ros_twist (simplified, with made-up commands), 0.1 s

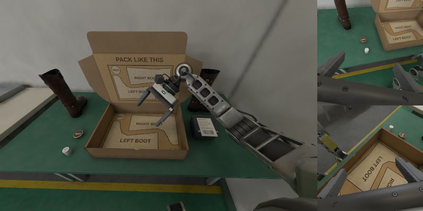R 427 -37 210, -22 71 -67, 81 52 29, 110. L 277 445 304, 64 -37 -67, -56 -82 -9, 110. Base. Head -12 42. Camera 122 -17 525, 73 -15 -67, -21 -98 0

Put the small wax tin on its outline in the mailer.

right_twist: {linear: {x: 0.000, y: 0.000, z: 0.000}, angular: {x: 0.00, y: 0.00, z: 0.00}}
right_gripper: {position: 0.110}
left_twist: {linear: {x: 0.002, y: 0.010, z: -0.010}, angular: {x: 0.12, y: -0.07, z: -0.13}}
left_gripper: {position: 0.110}
cmd_vel: {linear: {x: 0.000, y: 0.000}, angular: {z: 0.00}}
head: {pan: 0.00, tilt: 0.00}
